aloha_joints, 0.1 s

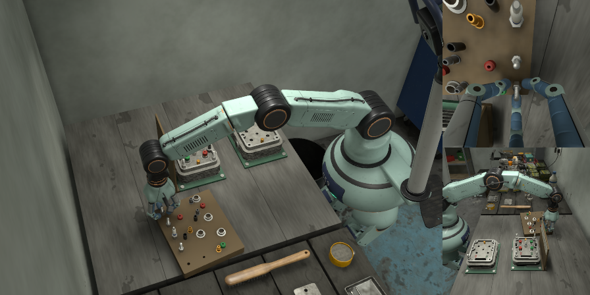R joints 2 55 47 0 69 21, 654 -22 46, -1 0 -100, 92 -39 -1, 23, tips 0 -19 146, 17 10 147, -17 10 146. Torso joints 238. Base. Camera 791 885 1287, -24 -64 -73, -94 34 1
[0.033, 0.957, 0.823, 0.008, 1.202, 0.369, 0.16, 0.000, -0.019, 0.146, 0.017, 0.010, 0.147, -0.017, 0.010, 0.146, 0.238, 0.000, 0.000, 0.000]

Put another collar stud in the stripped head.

[0.033, 0.957, 0.823, 0.008, 1.202, 0.369, 0.11, 0.000, -0.015, 0.146, 0.012, 0.007, 0.147, -0.013, 0.007, 0.146, 0.238, 0.000, 0.000, 0.000]
